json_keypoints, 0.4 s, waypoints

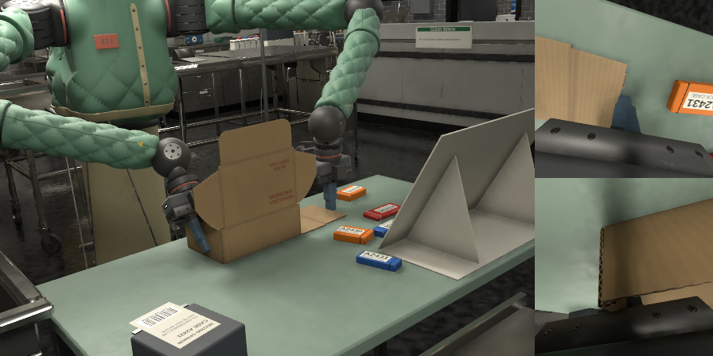R 839 -4 28, 56 14 -82, -25 97 0, 9. L 731 354 12, 0 1 -100, -26 97 1, 0. Base. Camera 1934 -336 504, -88 38 -28, 42 91 -6
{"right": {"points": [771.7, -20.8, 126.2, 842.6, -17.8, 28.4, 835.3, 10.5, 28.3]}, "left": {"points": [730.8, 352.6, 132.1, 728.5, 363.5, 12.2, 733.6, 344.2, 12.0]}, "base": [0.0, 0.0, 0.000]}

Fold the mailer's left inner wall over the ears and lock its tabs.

{"right": {"points": [770.9, -21.7, 118.3, 844.1, -17.8, 22.4, 837.5, 8.8, 22.3]}, "left": {"points": [728.2, 360.3, 141.9, 728.5, 363.5, 21.5, 733.6, 344.2, 22.7]}, "base": [0.3, 0.4, -0.001]}
